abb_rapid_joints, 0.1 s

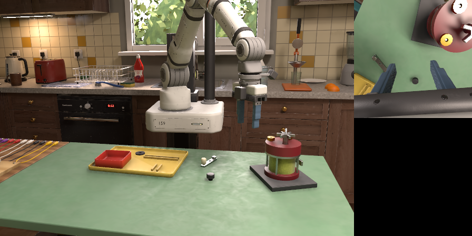R joints -34 32 95 0 53 86, 525 315 168, 0 -1 -100, 79 62 0, 60. Torso joints 535. Base. Camera 1568 271 438, -96 -17 -24, -17 99 -2
MoveAbsJ [-34.2,32.2,94.9,-0.4,53.1,86.3], vmax, fine, tool0;
g_MoveTo 60.3;
Set_torso [535.4];
Set_base [0.0,0.0,0.0];

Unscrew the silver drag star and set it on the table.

MoveAbsJ [-36.9,37.8,81.0,-0.3,61.5,97.9], vmax, fine, tool0;
